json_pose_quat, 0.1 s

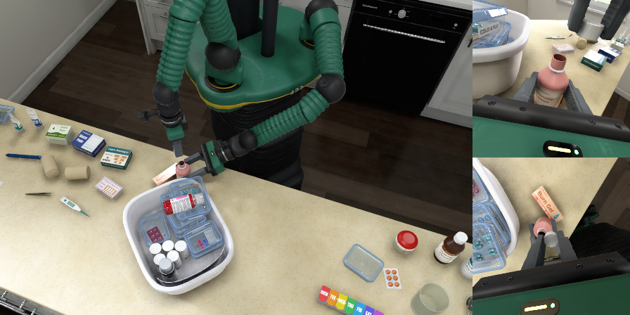R 166 -443 152, 0 0 -100, -97 22 0, 26. L 187 -453 46, -23 -91 -34, -97 25 0, 50. Base. Camera 964 -696 1223, -50 30 -81, 52 85 -1
{"right": {"position": [0.166, -0.443, 0.152], "rotation": [0.002, 0.623, -0.782, -0.001], "gripper": 0.026}, "left": {"position": [0.187, -0.453, 0.046], "rotation": [0.454, 0.502, -0.647, 0.353], "gripper": 0.050}, "base": [0.000, 0.000, 0.000]}

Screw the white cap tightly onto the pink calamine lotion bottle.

{"right": {"position": [0.187, -0.434, 0.151], "rotation": [-0.002, 0.656, -0.754, -0.001], "gripper": 0.000}, "left": {"gripper": 0.041}}
